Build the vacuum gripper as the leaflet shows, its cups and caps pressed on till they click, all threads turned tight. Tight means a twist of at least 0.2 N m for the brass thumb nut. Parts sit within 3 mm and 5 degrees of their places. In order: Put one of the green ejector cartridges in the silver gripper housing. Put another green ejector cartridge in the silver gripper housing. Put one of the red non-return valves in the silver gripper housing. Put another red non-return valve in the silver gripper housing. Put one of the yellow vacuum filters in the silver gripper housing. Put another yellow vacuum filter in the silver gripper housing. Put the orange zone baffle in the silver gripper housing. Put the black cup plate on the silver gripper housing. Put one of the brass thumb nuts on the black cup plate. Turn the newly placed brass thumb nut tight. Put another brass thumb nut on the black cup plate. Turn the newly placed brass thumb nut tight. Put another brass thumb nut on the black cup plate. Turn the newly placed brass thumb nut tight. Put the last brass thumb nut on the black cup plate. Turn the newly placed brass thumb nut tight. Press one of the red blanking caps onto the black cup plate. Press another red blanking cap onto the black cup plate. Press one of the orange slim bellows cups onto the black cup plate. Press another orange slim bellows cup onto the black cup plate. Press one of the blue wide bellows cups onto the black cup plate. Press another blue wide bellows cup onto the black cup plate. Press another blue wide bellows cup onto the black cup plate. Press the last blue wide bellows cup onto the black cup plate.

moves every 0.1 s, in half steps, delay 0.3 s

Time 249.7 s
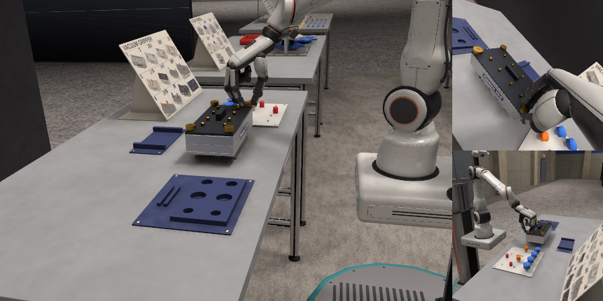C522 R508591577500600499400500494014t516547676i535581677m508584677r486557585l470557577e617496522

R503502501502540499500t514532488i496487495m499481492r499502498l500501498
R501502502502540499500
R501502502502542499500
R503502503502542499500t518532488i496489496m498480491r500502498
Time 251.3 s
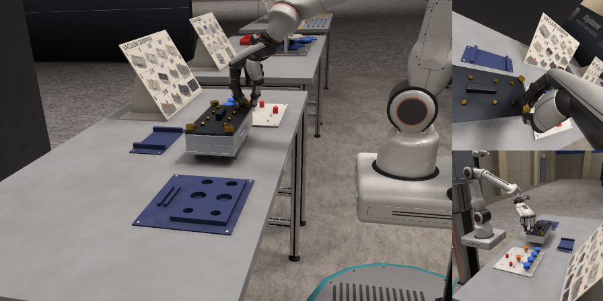C522 R507591576499600500433500574012t512549675i534578677m509586678r486561579l469559572e626497521

R513502500499516498500t489517493m499482492
Ri498487495m499483493
Rt489518493i498486495m499482492
Rt494516494r499500500
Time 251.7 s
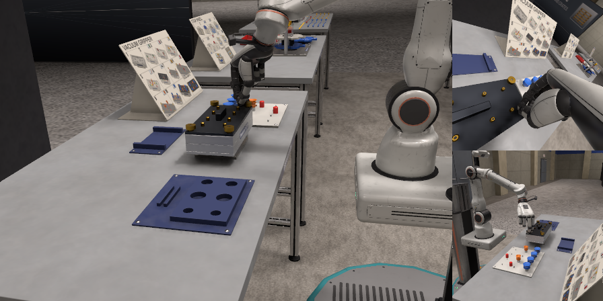C522 R506591577499600501462499593000t537563671i533578677m509583677r486561579l469559572e620496524

Rt493507498i498493497m499488494r500499502l501499502
R512504498t490489503i500505500m499500498r500497509l501497508
Rt488477505i501515501m499509499r500498508l501498507
Rt487474505i501512500m499510499r500498511l501498509
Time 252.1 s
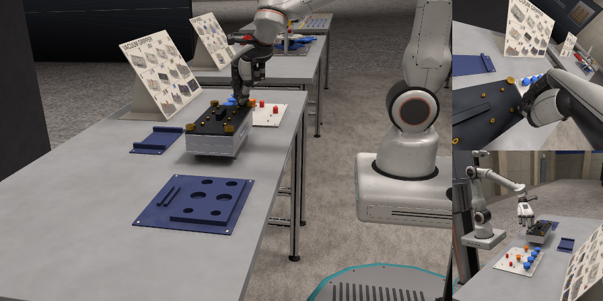C522 R506591577499600501463499593000t536564672i533578677m510584678r486561579l469559572e620496524

Rt484470505i501510500m499509500
Rt483479502i500504500m500503500r500498504l501499504
Rt490490501r500500502l500500502
R500498500t498506500i500499500m500498500r500500501
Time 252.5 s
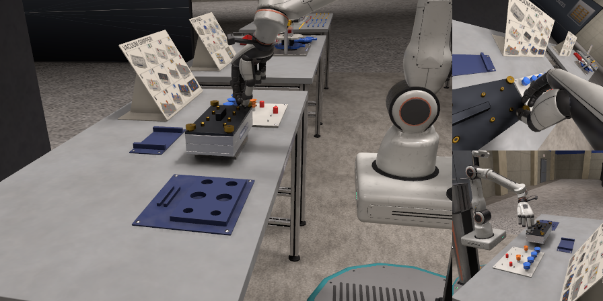C522 R507591576499600500464499593026t528544676i534591678m509593677r486558591l470556582e620496524

R502484499t504511500i500497501m500496501
R503470501
R505464509499494498500t503503500i499500500m500499500
R511468519499488498500t502509498i499497499m500496498r500500499l500500499
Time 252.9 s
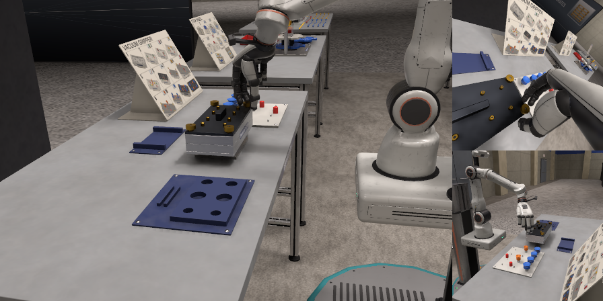C522 R508591576500600500464500593037t517535677i534593678m509594677r486557594l470555585e620496524

R522476541500474500500t501502500i500498500m500498500r499500500l501500500
R534486558498460501500t501505499i500497500m500497500r500500499l500500499
R535492559498458501500t501510497i500494498m500495498r500500496l501501497
R531496555501464502500t500499500i501500500m501500500r500500501l500500501
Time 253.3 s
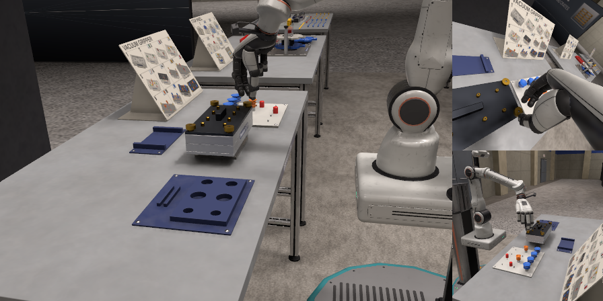C522 R509584579501600500458500591023t521545676i533590678m509590677r486557593l470555584e623496523

R529500549503468501500m500501500l500500501
R528500547501470502500i500504501
R526502548501470502500m500501501
R526504546501470502500
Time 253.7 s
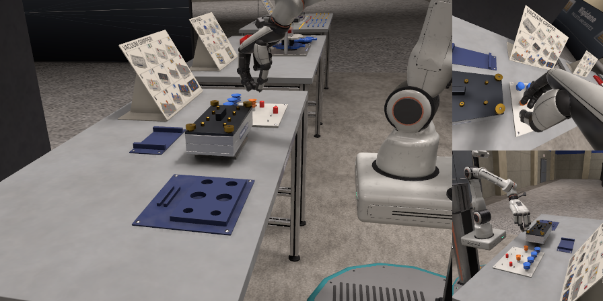C522 R515583590501600499435501576013t522551674i533585677m509586676r486557591l470556582e627497517

R526504546500470500500
R526504546502470499500
R527510550502466499500
R530514553501464502500
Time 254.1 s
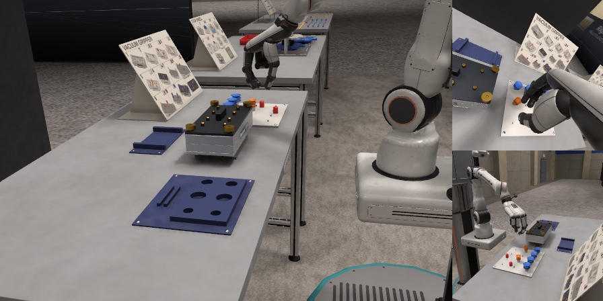C522 R520584600500600499419501559023t521544676i533589678m509589678r486557594l469556584e623497516

R531516555501464502500
R532526558500460500500
R536540563500456500500
R532558558500460500500
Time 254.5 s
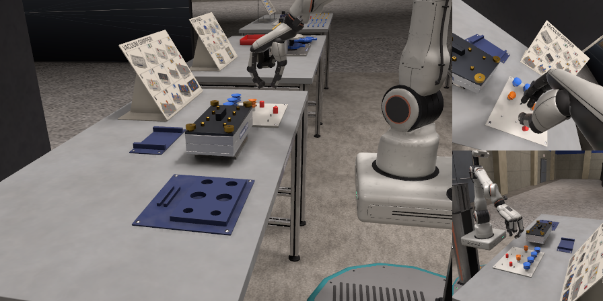C522 R527586613500600500406500534023t521544676i533589678m509589678r486557594l469556584e615496521

R526570546500470500500
R516566526499482498500
R508550510499492498500
R503528501
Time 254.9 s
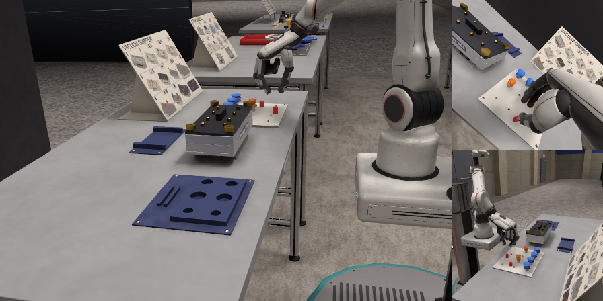C522 R533596625499600500400499504023t521544676i533589678m509589678r486557594l469556584e607497538

hold
hold
hold
R499514498
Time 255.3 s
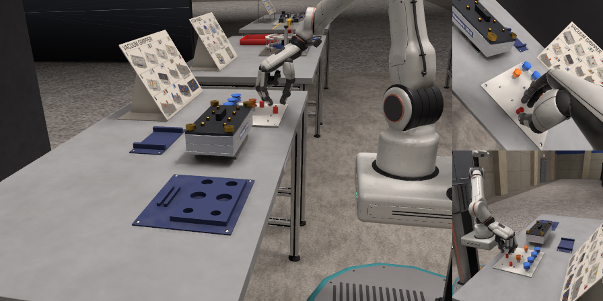C522 R535605628500600499400500498023t521544676i533589678m509589678r486557594l469556584e604499547

R499528498
R499530498
R499520498
R499510498
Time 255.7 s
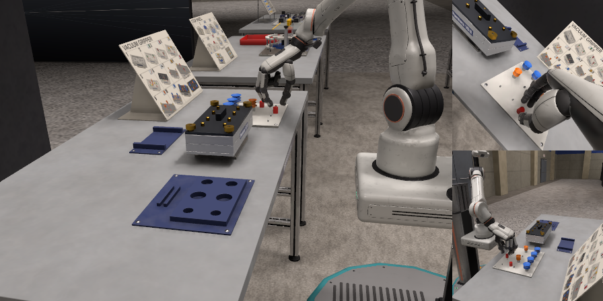C522 R535606628500600500400500499023t521544676i533589678m509589678r486557594l469556584e604499547

hold
hold
Rt500502500i500498500m500497499
Rt500504500i500496500m500494499
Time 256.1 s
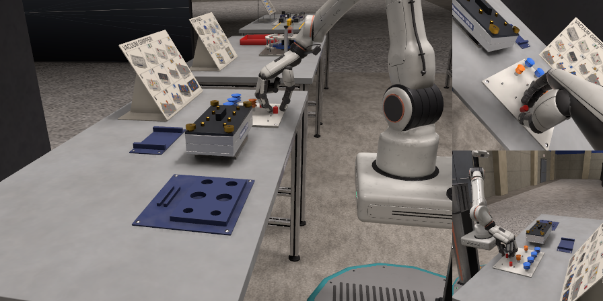C522 R535611628500600500400500499023t521544676i533589678m509589678r486557594l469556584e603499549

Rm500495500
Rt500504500i500496500m500496500
Rt500503500i500496500m500496500
Rt500503500i500496500m500495500
Rt500499500i500496500m499500500
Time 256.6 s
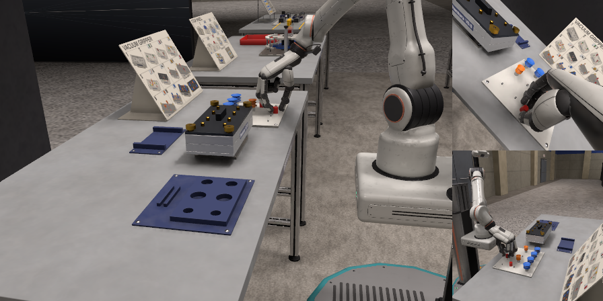C522 R535611628500600500400500499015t522548676i533585678m509583678r486557594l469556584e603499549

Ri500495500
Rt500501500i501500500m500499500
Rt500508498i500499499m500495499r500500498l501500499
Rt501513497i499497499m500493498r500500496l501501496
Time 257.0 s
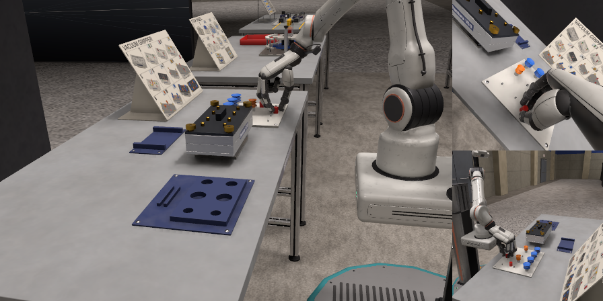C522 R535611628500600500400500499012t522548677i534581678m509581678r486557594l469556584e603499549

Rt501510498i499496499m500495498r500500496
R502496499t501510497i499495498m500494497r500500496l501501496
R502484499t501512497i499494498r500500496l501501497
R499466496t501512496m499493497r500501496l501501497
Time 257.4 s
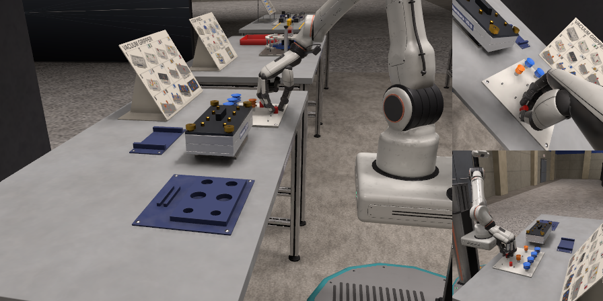C522 R535611628500600500400500499008t522551676i534581678m509580678r486557591l470556582e603499549

R493442488502506499500r500501496l500501497
R488426479502514499500t501512496i498494498r500501496l500501497
R482426462500526500500t501513496m500493497r500501496l500501497
R475438450500534500500t501515495i498492497m500492496r500501496l500501497
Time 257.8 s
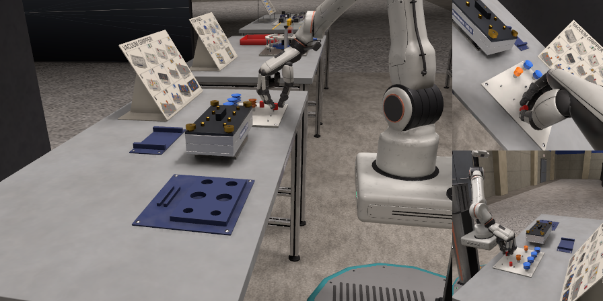C522 R534606627500600500400500499008t522551676i534580678m509580678r486557587l470558578e603499548

R469452441500536500500t501517495m500491496r500501497l500501497
R470462443500536500500r500501497
R471472447500536500500r499502498
R472478448500536500500
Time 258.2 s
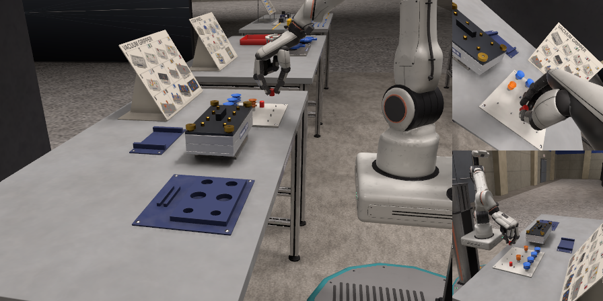C522 R531593620500600500401500516007t522551676i533581678m509580678r486558583l469559575e609496533

R472482448500534500500
R474486452501530502500
R474488454501530502500
R474488454500532500500
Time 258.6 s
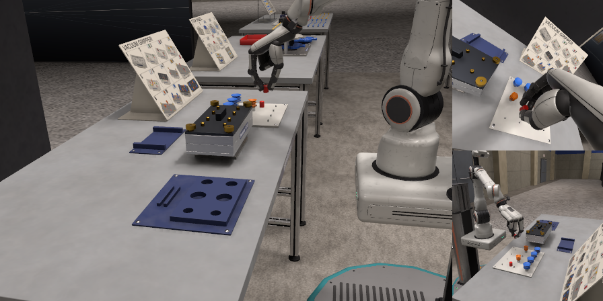C522 R524586607501600500411501546007t522551676i534580678m509580678r486560580l469560572e617496520

R474490452500532500500
R474492452500532500500
R474494452498532501500
R473494450500534500500
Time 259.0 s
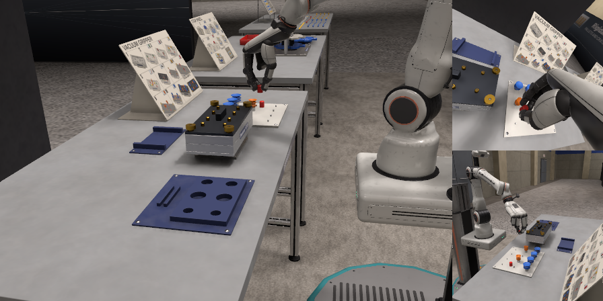C522 R518584597500600501424500565007t522551676i534580678m509580678r485560580l469560572e624497515

R470494447500536500500
R469494445500536500500
R469498445497536499500
R469500445497538499500
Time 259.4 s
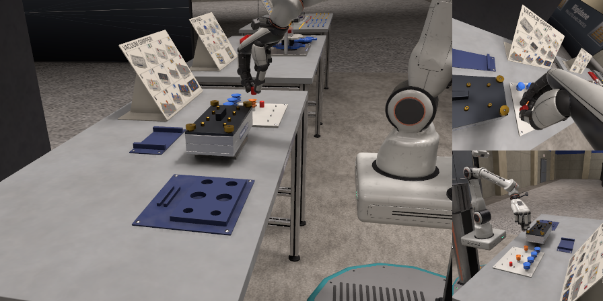C522 R513583586500600501443499582007t522551676i534580678m509580678r485560580l469560572e628497518

R469500445497538499500
R469500445497538499500
R471504445497536497500
R471506447497536497500
